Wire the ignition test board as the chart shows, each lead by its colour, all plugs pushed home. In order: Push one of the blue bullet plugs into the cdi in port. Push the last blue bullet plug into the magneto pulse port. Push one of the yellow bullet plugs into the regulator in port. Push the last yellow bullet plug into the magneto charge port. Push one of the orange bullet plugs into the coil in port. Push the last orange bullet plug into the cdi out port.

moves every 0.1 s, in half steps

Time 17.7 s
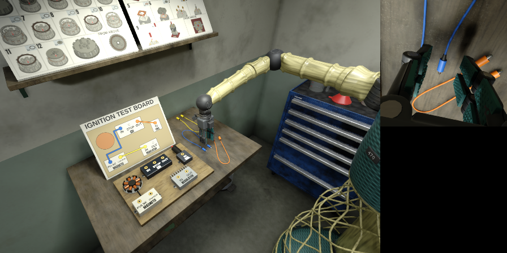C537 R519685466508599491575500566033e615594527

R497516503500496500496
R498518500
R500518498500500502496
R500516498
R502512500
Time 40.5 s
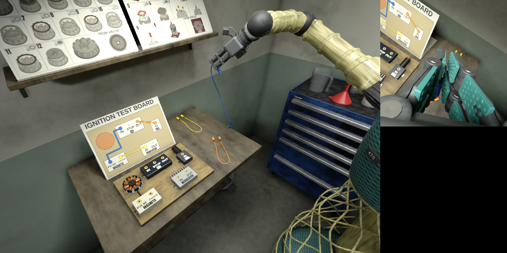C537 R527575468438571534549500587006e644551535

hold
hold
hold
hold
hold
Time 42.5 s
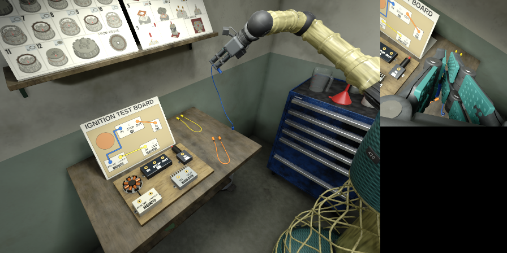C537 R527575468438571534549500587006e644551535

hold
hold
hold
hold
hold
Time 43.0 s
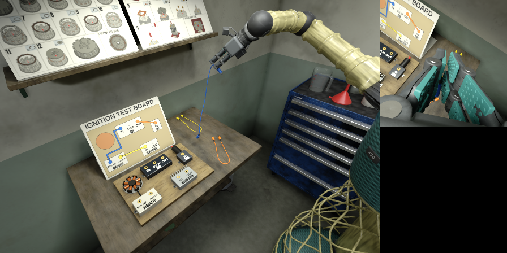C537 R527575468438571534549500587006e644551535

hold
hold
hold
R498504509
R494510520
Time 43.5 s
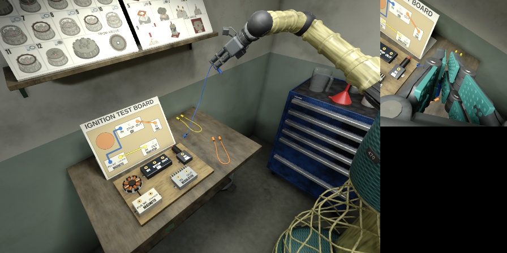C537 R527575469438571534549500587006e644551535

R490516535
R488520544
R490520544
R491518533
R495518522
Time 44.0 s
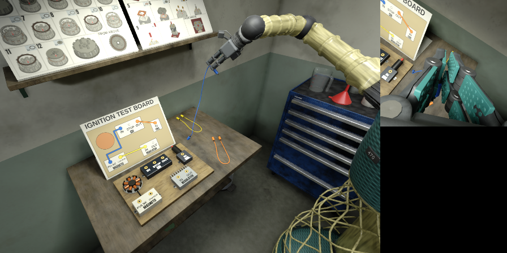C537 R524580479439571534549500587006e648556538

R496518511
R499518504
R500518500
R499518496
R497520495
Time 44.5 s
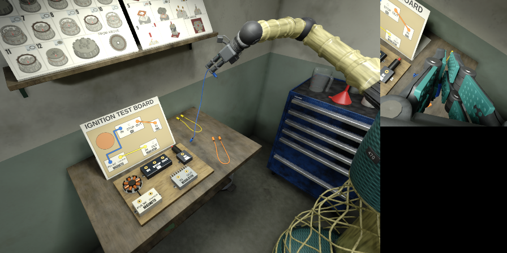C537 R523585481438571534549500587006e649558539

R495520495
R495520495
R494522493e489510498
R491524490e487510499
R491522490
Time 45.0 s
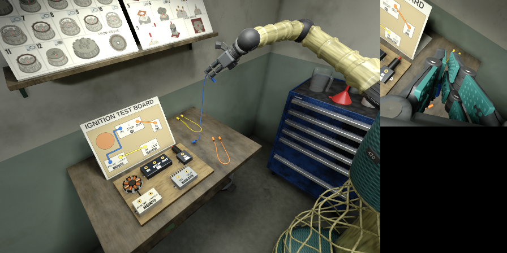C537 R522592480439571534549500587006e647560539

R494516491
R497508495
hold
hold
hold
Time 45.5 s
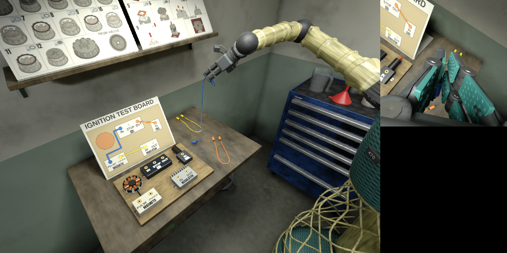C537 R520594479438571534549500587006e646560538

hold
R480508501
R455520502502502501500
R431540502503502505500
R416554499506502509500
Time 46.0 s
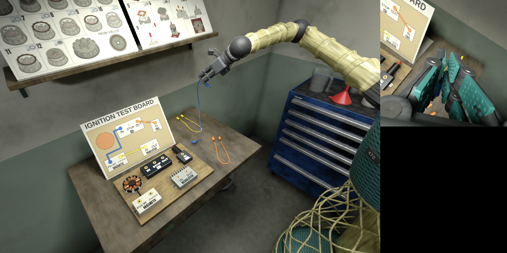C537 R512598479438570535550500587007e640560536

R417564495507502513500
R421568488510504516500e434524474
R427574478511504520500
R429576469511504522500
R433578460513504522500
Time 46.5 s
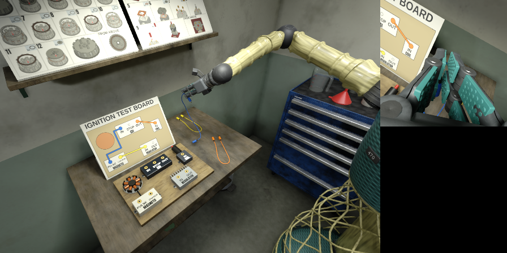C537 R491617476431558543553500585007e621565528

R438576453516504523500
R438574445516504523500
R440568436514504523500
R440562428514506523500
R440554420516506523500
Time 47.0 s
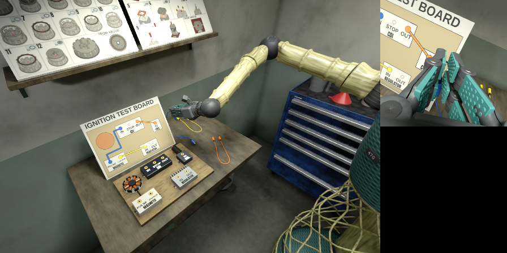C537 R474636462424537553557500582007e597574511

R438544412516506523500
R439534407515504521500
R438528404515504519500
R439524405512504518500
R440524403512504516500
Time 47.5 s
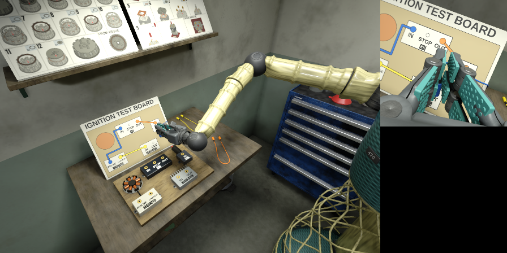C537 R457646439422515561561500579007e575585484

R440528403509502514500
R443540407507502511500
R447552416
R460562435
R473564457
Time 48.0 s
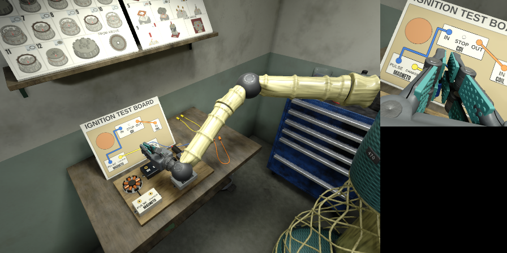C537 R442658417423506563563500577006e563599455

R487554478
R493538489500498500500
R499520496
hold
hold
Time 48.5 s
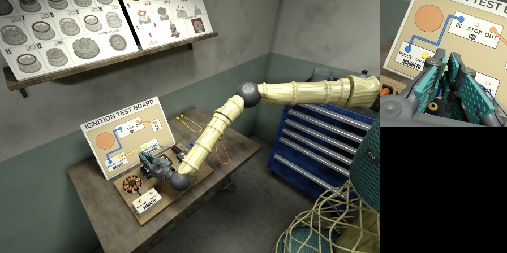C537 R440667413422506562563500578006e562606450

R500498500
hold
R502502500
R506508501
R509514502
R504514501
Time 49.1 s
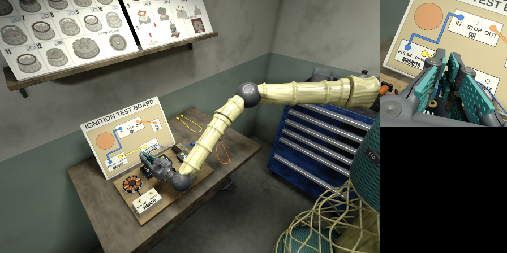C537 R441669414422506562563500578006e562606450

R502512500
R501510498
R501510498
R500510500
R500510500
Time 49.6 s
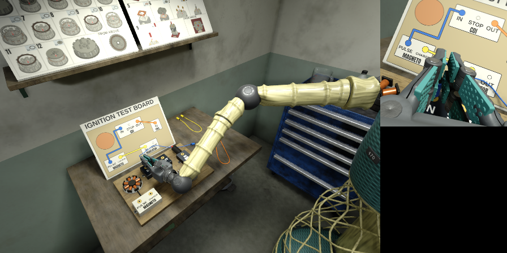C537 R441672414422506562563500578006e562608449

R502512500
R504516499
R504522499
R504528499
R504534499
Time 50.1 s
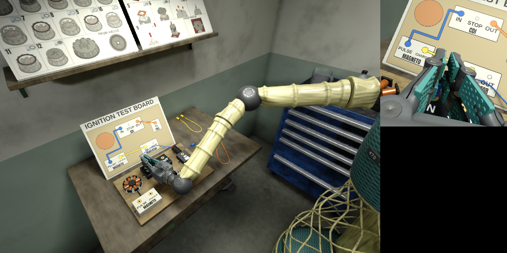C537 R442672414422503563563501578006e562610448

R504536501
R502538500
hold
hold
R498522500
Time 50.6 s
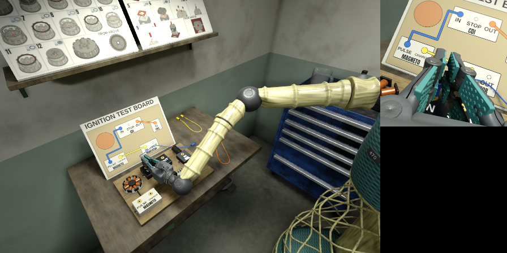C537 R442672414422502563563501578007e562610448

R496510501
R494506499
hold
R499504496
R501502494
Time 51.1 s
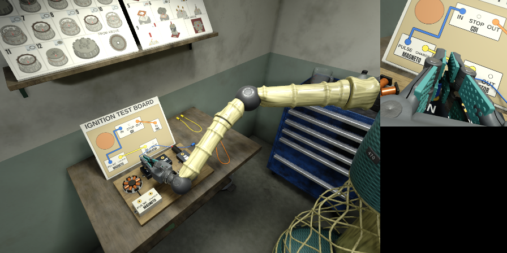C537 R441673414422506563563500578007e562609448

R503502495
R505502497
R506502501
hold
R501504504
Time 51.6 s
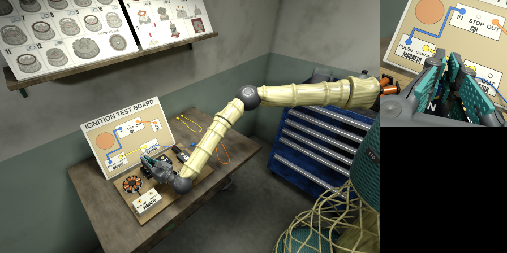C537 R442672413422506562562500578007e562609449

R499504504
R497504505
R495504503
R496504501
R497504497
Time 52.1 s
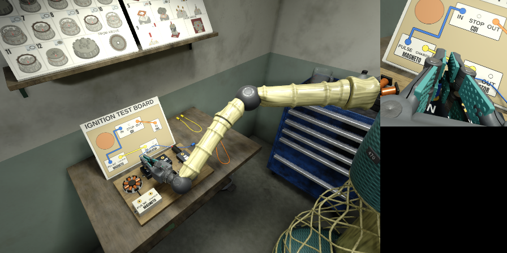C537 R441672414422506563563500578007e562609449

R500504498
R502504500
hold
hold
R502506500
R502510500
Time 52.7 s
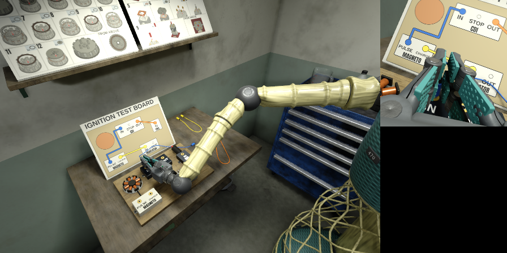C537 R441672414422505562563500578007e562609449

R502514500
R501516498
R501518498
R501520498
R502520500
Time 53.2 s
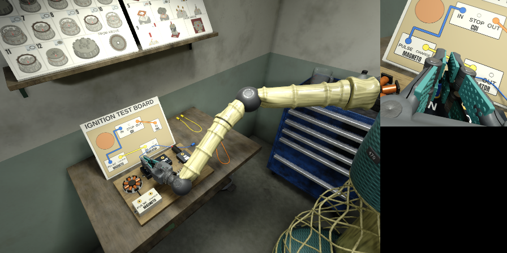C537 R441674414422505563563500578007e562611448

hold
hold
R500506500
R498502500499500496517
R498500500
hold
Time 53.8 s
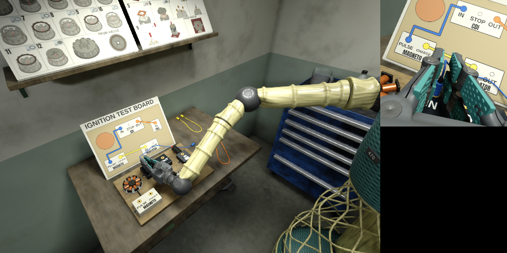C537 R441674414422506562563500578021e562610448

hold
R504496499
R514494491
R524492480
R538484469
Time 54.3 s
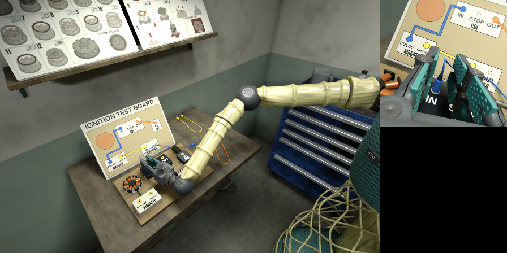C537 R444673412422506562562500578024e562609449

R545474463
R537462473498498499500
R524450488497496495500
R523434509491488486500
R530426524484480477500
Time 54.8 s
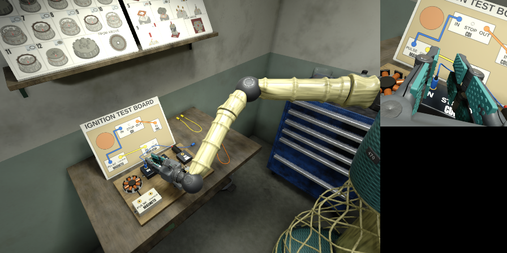C537 R453663407420513558559499581024e564599458

R537430543481474472500
R539448554483472469500
R537468561484472467500
R535482560485470464500
R533488560485470462500
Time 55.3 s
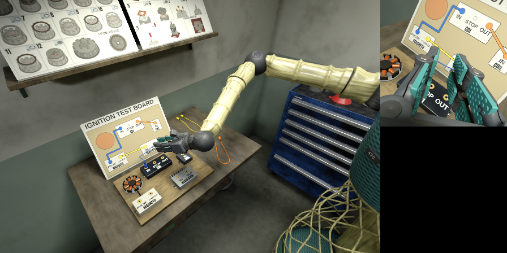C537 R463651420416544534537499593024e579582490

R535492560487470460510
R532498556490468459500
R531504552493468461517
R529508553493470461500
R528512551494470458509e539476536
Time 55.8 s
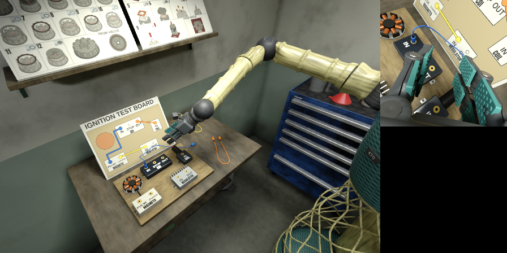C537 R471651435432573507510499600042e595571508

R528514549498470457500e528482524
R528518549501470459508e518492516
R529522547503468458500e508500508
R531526546505468460508e501510504
R531532544509470461500e493514496
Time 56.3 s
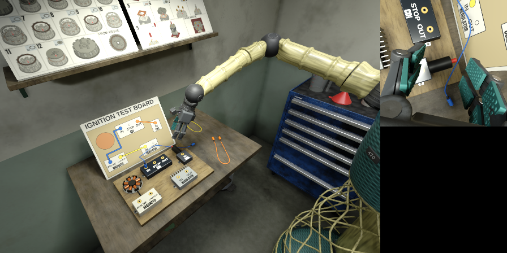C537 R480656447463593493481500598067e599570512

R533536544511472460505e485518489
R535542543511470460500e480518484
R535546543514472464500e477516481
R535558543517472465500
R534566539517474467500
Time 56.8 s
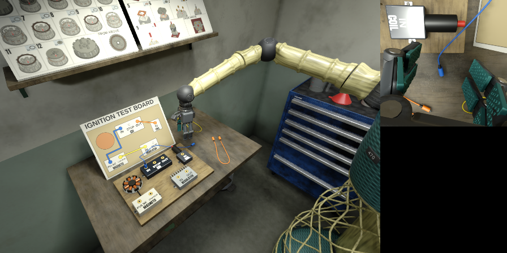C537 R489667459496600499456500590072e595575508

R529574534514480474500
R522570524510486483500
R516558515
R508540506503498497500
R502520501
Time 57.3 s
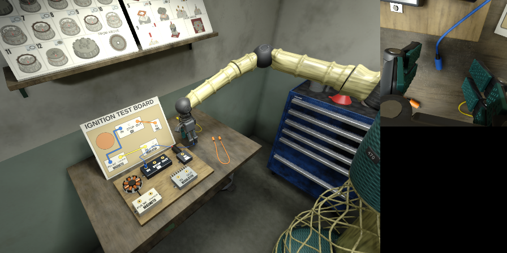C537 R494684465510599507446500584072e590581505

hold
hold
hold
R503502497497488503462
R504508493495476505500
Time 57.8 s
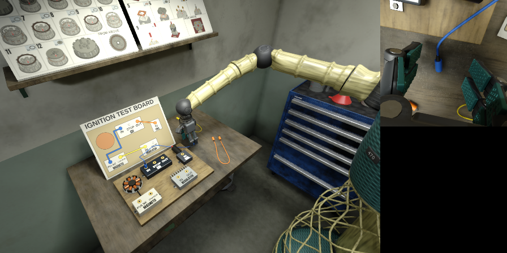C537 R494685465508599506441500581065e591581505

R506510492495472505500
R506508490495470505500
R504508491495470505500
R504510491495472505496
R504514493495480505500
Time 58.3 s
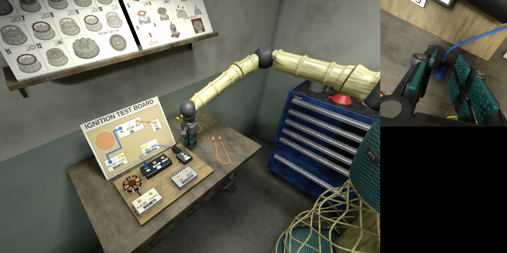C537 R495688462502600503422500562030e593583508

R503518497497490503495
R502516500
R500512500500500500497
R500510498
R502512500
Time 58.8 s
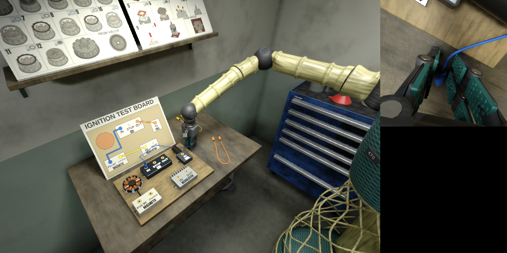C537 R496692462502600502420500561022e594585509

R502510500
R500506500
hold
hold
R501500498500500500478
hold
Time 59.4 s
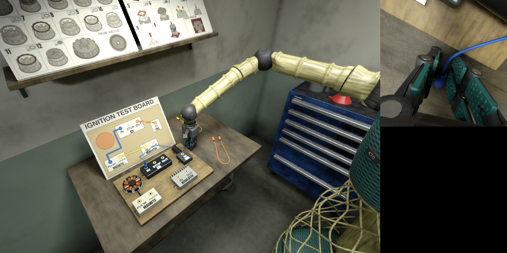C537 R496693462502600502420500561019e593586509

hold
hold
R500498500
hold
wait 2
R487486513
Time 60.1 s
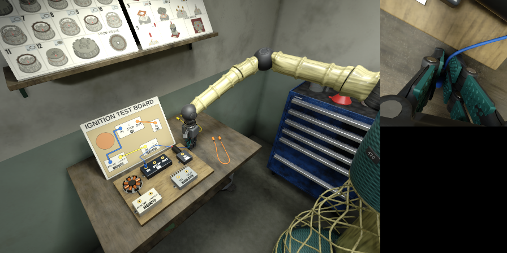C537 R496693463502600502420500560011e594586509

R472470529
R457446543
R449426547
R449406528499504502500
R455398502496508507500
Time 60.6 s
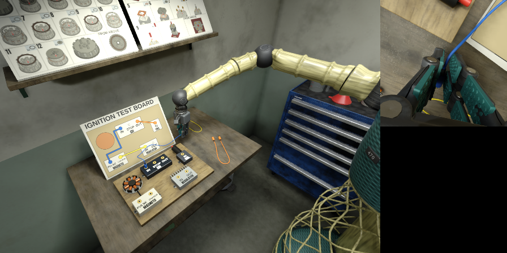C537 R483675472500600500422500562011e592581507

R461400472488514511500
R464404451483520516500
R466418434480526521500e510480508
R464430424477530524500e515486511
R463444414476532528500e511494510
